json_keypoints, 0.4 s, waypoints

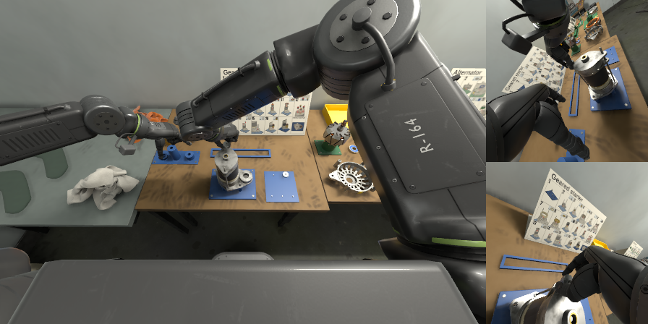R 480 63 207, 1 0 -100, 81 -58 0, 6, tips 16 27 103, 14 53 105, 6 38 53, -8 36 47, -18 35 43. L 448 219 215, 0 0 -100, -57 82 0, 59, tips 13 9 104, 13 -87 104, 5 -37 62, -8 -34 55, -18 -33 50. Base. Head 0 56. Camera 126 4 626, 56 0 -83, 0 -100 0
{"right": {"points": [478.8, 62.6, 327.4, 469.1, 70.7, 207.4, 490.2, 55.7, 207.4], "thumb": [16.4, 27.0, 103.2], "index": [14.1, 53.1, 105.0], "middle": [5.6, 37.7, 52.8], "ring": [-8.1, 35.6, 47.0], "little": [-18.4, 35.4, 42.8]}, "left": {"points": [447.9, 218.8, 335.5, 425.2, 251.6, 215.6, 470.0, 186.9, 215.3], "thumb": [12.8, 9.1, 103.7], "index": [12.8, -87.3, 104.4], "middle": [5.5, -36.9, 62.0], "ring": [-8.5, -34.3, 54.9], "little": [-18.0, -32.7, 49.9]}, "base": [0.0, 0.0, 0.000], "head": [0.000, 0.978]}

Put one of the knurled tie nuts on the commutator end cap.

{"right": {"points": [481.2, 65.3, 329.4, 473.5, 71.0, 209.4, 489.8, 59.4, 209.4], "thumb": [10.5, 35.8, 100.2], "index": [15.2, 42.5, 101.1], "middle": [5.7, 37.8, 52.8], "ring": [-8.1, 35.7, 46.8], "little": [-18.2, 35.5, 42.9]}, "left": {"points": [447.1, 217.9, 335.7, 424.8, 250.3, 215.9, 468.9, 186.6, 215.5], "thumb": [12.8, 9.0, 104.1], "index": [12.8, -87.6, 104.4], "middle": [5.5, -36.1, 61.4], "ring": [-8.5, -34.3, 55.1], "little": [-17.9, -32.7, 49.5]}, "base": [0.1, 0.1, 0.000], "head": [0.001, 0.976]}
